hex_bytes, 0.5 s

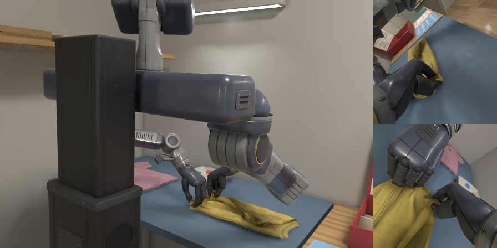R 135 468 1185, -1 100 1, -79 -1 61, 0, tips 17 49 120, 23 60 125, 4 58 124, -12 54 121, -28 55 109. L 40 468 1105, 4 100 -3, -79 5 61, 0, tips 15 -45 121, 18 -60 125, 4 -57 124, -12 -53 122, -27 -55 110. Base. Camera 484, 1 16 99, 100 -4 0

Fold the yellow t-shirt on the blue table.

7F07E9715800800800FFF8008008008008008008008008008008008008008008008077DE7007CD7FC7FFFF68007F280380080080080A81680580080C8007FF813800800800800
